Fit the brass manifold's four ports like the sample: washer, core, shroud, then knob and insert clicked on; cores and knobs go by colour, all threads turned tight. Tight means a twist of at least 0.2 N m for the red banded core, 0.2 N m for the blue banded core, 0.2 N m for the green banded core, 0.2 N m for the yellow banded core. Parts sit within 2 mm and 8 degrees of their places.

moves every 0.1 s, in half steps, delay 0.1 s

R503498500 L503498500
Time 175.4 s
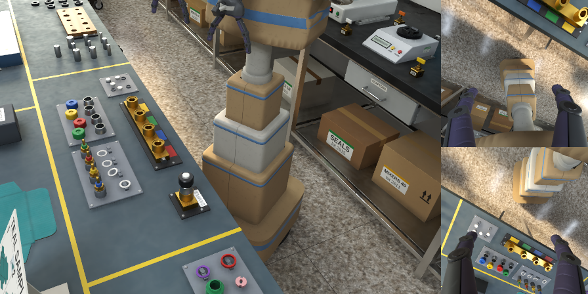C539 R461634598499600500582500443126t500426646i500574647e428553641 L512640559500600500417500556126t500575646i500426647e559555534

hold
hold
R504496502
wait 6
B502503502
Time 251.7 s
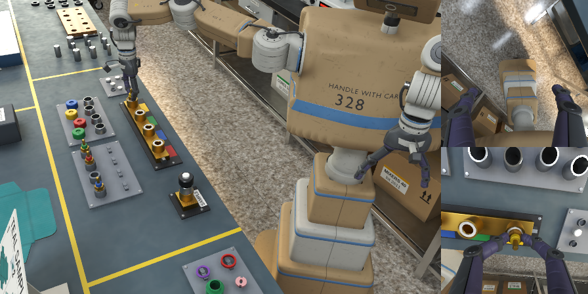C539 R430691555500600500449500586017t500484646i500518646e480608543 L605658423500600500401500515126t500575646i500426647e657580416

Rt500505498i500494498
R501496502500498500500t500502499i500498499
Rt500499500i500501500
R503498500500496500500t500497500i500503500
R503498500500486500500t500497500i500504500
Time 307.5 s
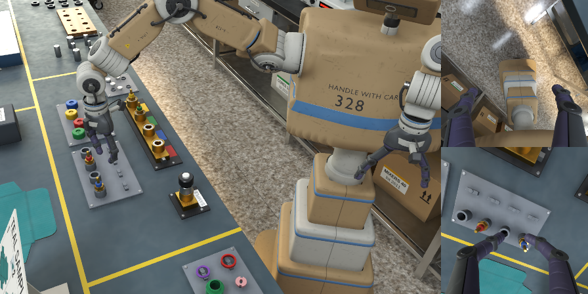C539 R427682462500600501580501440034t500475646i500525646e478578480 L605658422500600500401500516126t500575646i500426647e657580416

R494510448498414501500
R496510468498438501500
R499510486498466501500
R502506499498490501500
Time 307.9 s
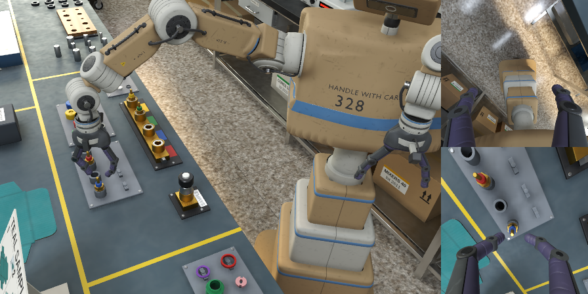C539 R425685451500600501600500493034t500475646i500525646e478586470 L605658423500600500401500516126t500575646i500426647e657580416

R502502503
hold
hold
hold
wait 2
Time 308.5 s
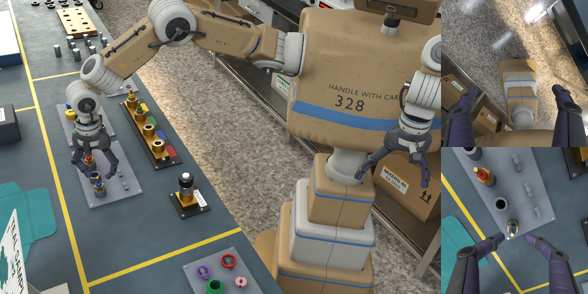C539 R425687451499600500600501494034t500475646i500525646e477587470 L605658422500600500401500515126t500575646i500426647e657580416

hold
R502494503
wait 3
R500498503499500498500
R497502502
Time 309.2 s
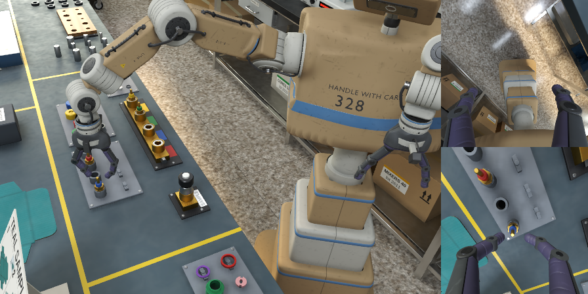C539 R425686451500600500600500494034t500475646i500525646e477586470 L605658422500600500401500516126t500575646i500426647e657580416

R497516502
R501530502
R504534502
R502532503
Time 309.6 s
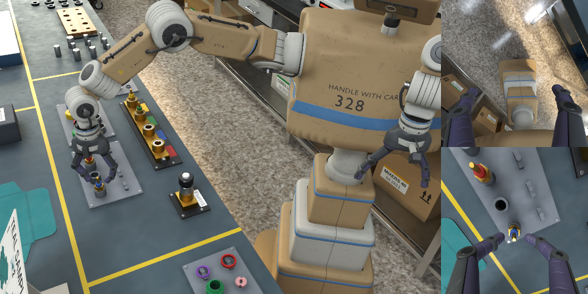C539 R424693451500600500600500494034t500475646i500525646e475592470 L605658422500600500401500516126t500575646i500426647e657580416

R502524503
R504514502
hold
hold
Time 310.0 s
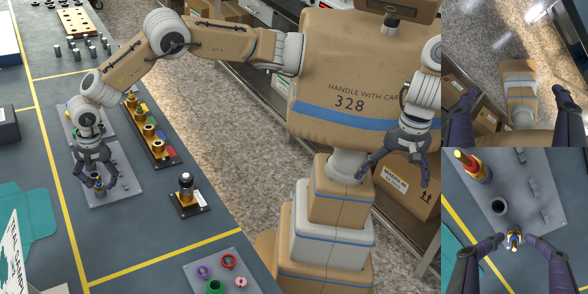C539 R424697451500600500600500494034t500475646i500525646e474594470 L605658422500600500401500516126t500575646i500426647e657580416

R501496502
hold
hold
Rt500504500i500495500
hold
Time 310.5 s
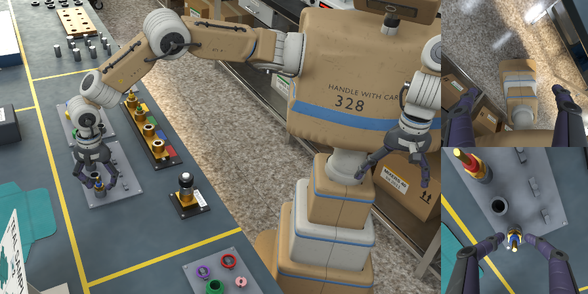C539 R424697451500600500600500494033t500475646i500525646e474595470 L605658422500600500401500515126t500575646i500426647e657580416

Rt500504500
Rt500504500i500495500
Rt500504500i500495500
Rt500504500i500495500
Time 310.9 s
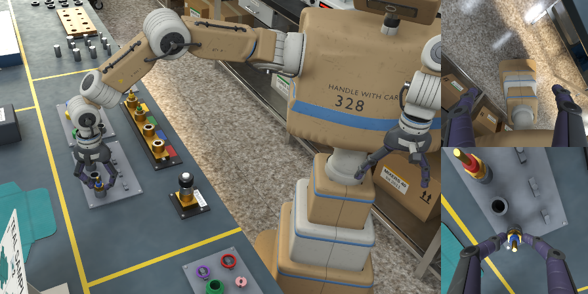C539 R424697451500600500600500494021t500481646i500519647e474595470 L605658422500600500401500516126t500575646i500426647e657580416

Rt500504500i500495500
Rt500499500i500499499
Rt500505498i500490496
Rt500511495i500481492
R504494502t500516493i500476489
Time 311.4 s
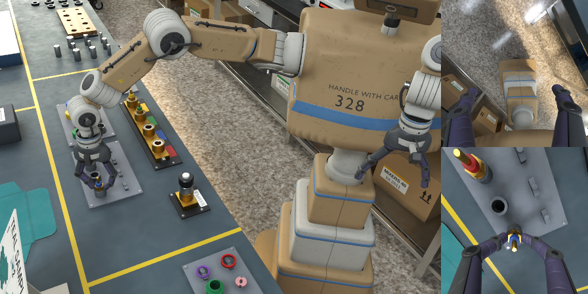C539 R424697451500600500600500494019t500482646i500517646e474595470 L605658422500600500401500516126t500575646i500426647e657580416

R502486503t500515494
R502478503
R504468502
R505462504500496500500
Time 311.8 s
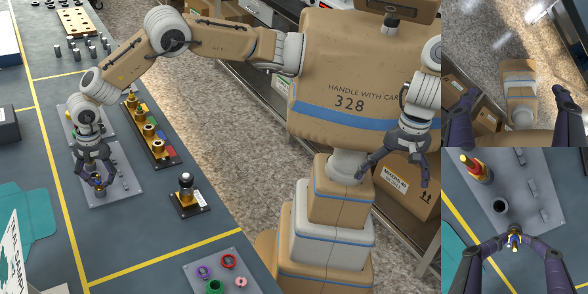C539 R424694451500600500600500494016t500483645i500516646e475593470 L605658422500600500401500516126t500575646i500426647e657580416

R510464520500474500500
R517470540500446500500
R525472561500418500500e516470495
R531474579500400500500
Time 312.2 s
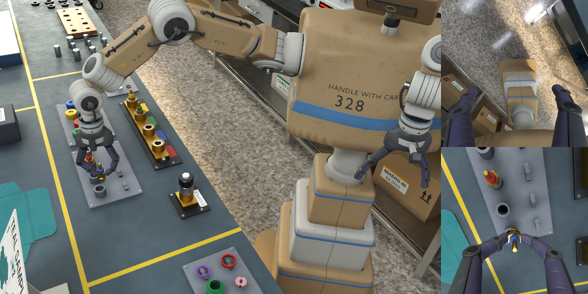C539 R427688456500600500597500522016t500483645i500516646e477586471 L605658422500600500401500516126t500575646i500426647e657580416

R537476590500394500500
R537480594500392500500
R537482594502392499500
R538484599502390499500e501504492
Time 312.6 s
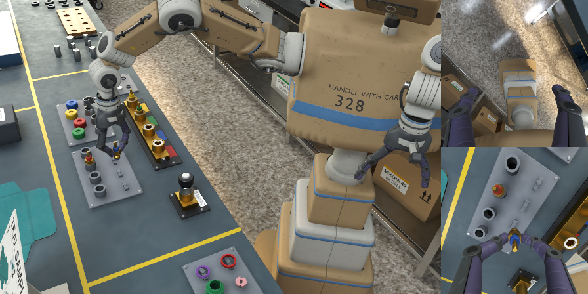C539 R435683479500600500542500591016t500483645i500516646e482579470 L605658423500600500401500516126t500575646i500426647e657580416

R537486597499394498500e495510496
R539486596499394498500e488514504
R539488596500392500500
R536492593500392500500
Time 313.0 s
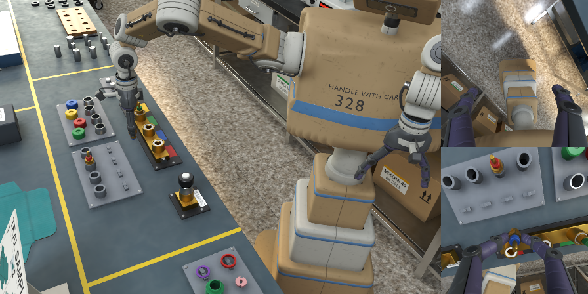C539 R442681497500600499473501596016t500483645i500516646e481580469 L605658423500600500401500516126t500575646i500426647e657580416

R531496582502392499500
R527498567502394499500
R520504547500410500500e481528511
R514508532500430500500e483528507
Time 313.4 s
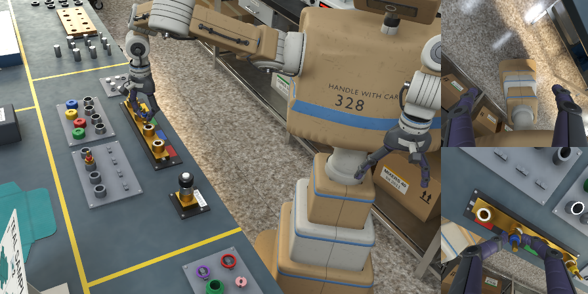C539 R449681513500600500413500549016t500484645i500516646e477584473 L605658423500600500401500516126t500575646i500426647e657580416

R507508517500460500500
R505506506500486500500
R504504502
R503500500
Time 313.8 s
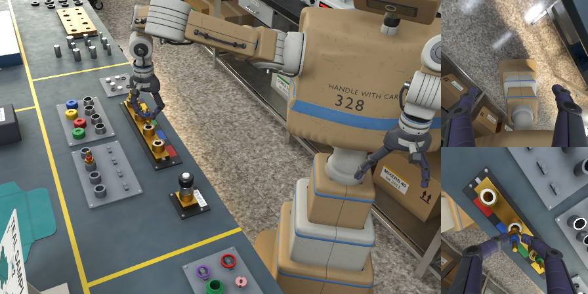C539 R450684516500600500403500526016t500483645i500516646e475588474 L605658422500600500401500516126t500575646i500426647e657580416

hold
hold
hold
R502506503
R500516503
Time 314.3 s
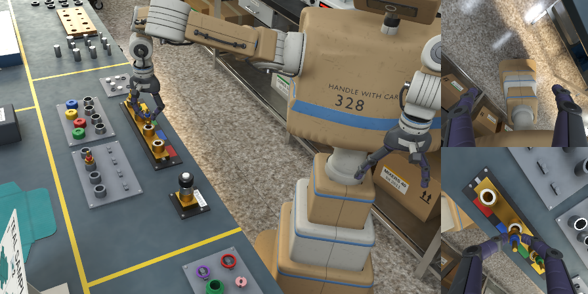C539 R450684516500600500403500526016t500483645i500516646e475588474 L605658422500600500401500516126t500575646i500426647e657580416

R500520503
R501518502e496504508
R503516500e499498508
R506510501e499496508
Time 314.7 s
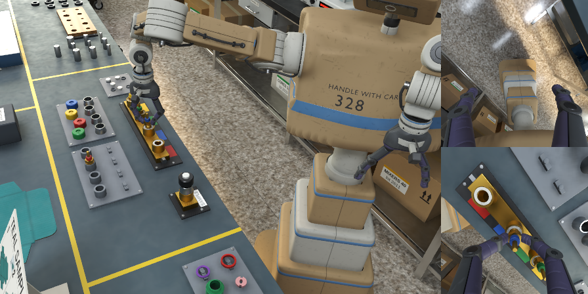C539 R449689516500600500403501526016t500483645i500516646e473590476 L605658423500600500401500516126t500575646i500426647e657580416

R504504502
R503500500
hold
hold
R503498500500546500500t500513494i500479491
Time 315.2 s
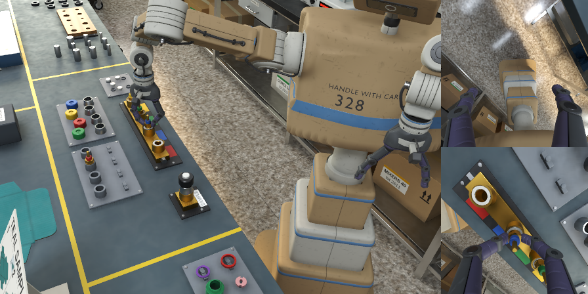C539 R449690516500600500403500526016t500484645i500516646e473590477 L605658423500600500401500516126t500575646i500426647e657580416

R503498500500594500500
R503498500500610500500t500512495i500481492
R503498500500610500500
R504498499500610500500i500481493e503488510
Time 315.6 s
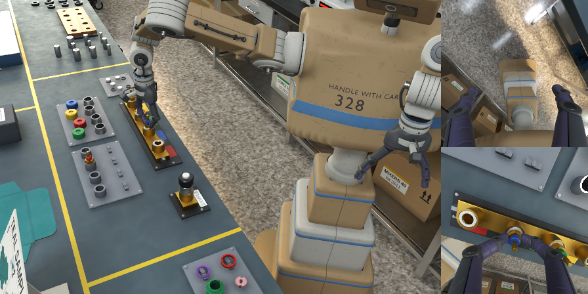C539 R449690516500600500448500586016t500484645i500516646e474585480 L605658423500600500401500516126t500575646i500426647e657580416

R504498499500610500500
R504498499500610500500
R503498500500610500500
R503498500500610500500e503488515
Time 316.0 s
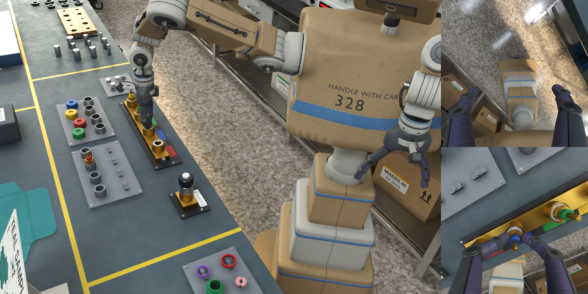C539 R449691516500600500518500598016t500484645i500517646e475583482 L605658423500600500401500516126t500575646i500426647e657580416

R504498499500610500500
R504498499500608500500
R504498499500612500500e503488518
R504498499500612500500
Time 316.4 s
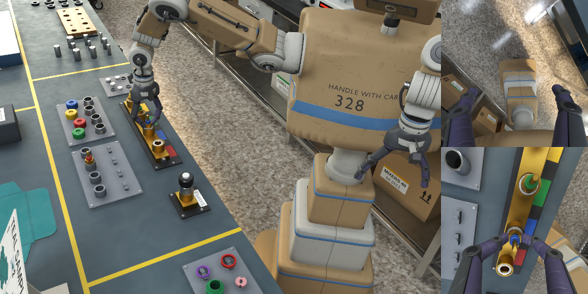C539 R449691516500600500585499553016t500484645i500517646e476579486 L605658423500600500401500516126t500575646i500426647e657580416

R504498499500610500500
R502498499498610501500e501492519
R502498499498610501500t500512496i500483493
R502498499500608500500
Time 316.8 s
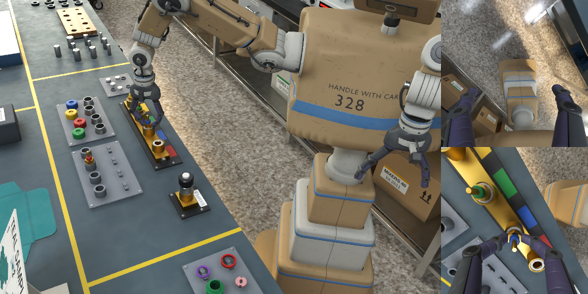C539 R450691516500600500596500471016t500483645i500516646e477577490 L605658423500600500401500515126t500575646i500426647e657580416

R502498499500610500500
R502498499500612500500
R502498499500610500500e503496520
R500498500500612500500
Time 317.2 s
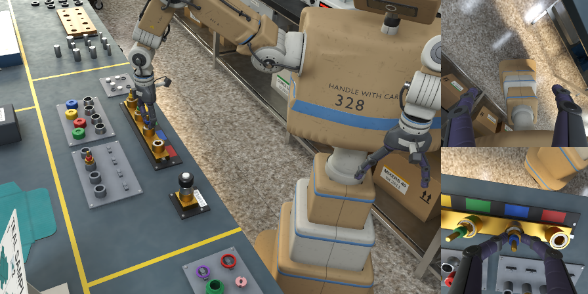C539 R450691516500600500534500406017t500483646i500516646e479574497 L605658423500600500401500515126t500575646i500426647e657580416

R501498502500610500500
R501498502498608501500e502498523
R501498502500612500500
R501498502500612500500
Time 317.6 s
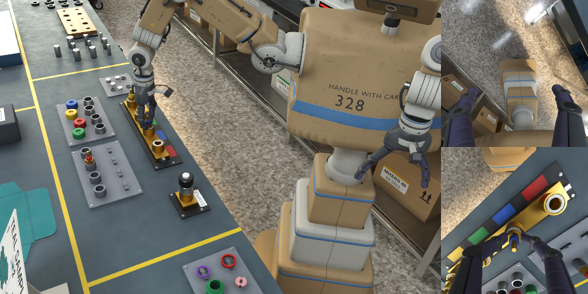C539 R449691516500600500462500408017t500483646i500516646e479573501 L605658423500600500401500515126t500575646i500426647e657580416

R501498502500610500500
R501498502500608500500e501500522
R501498502500604500500
R501498502501564502500
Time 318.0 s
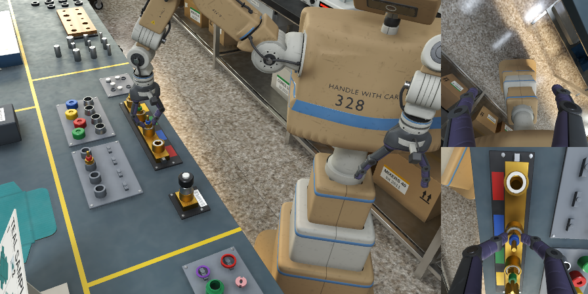C539 R449691516501600500406501466017t500483646i500516646e480572506 L605658423500600500401500515126t500575646i500426647e657580416

hold
R503498500500504500500
hold
hold
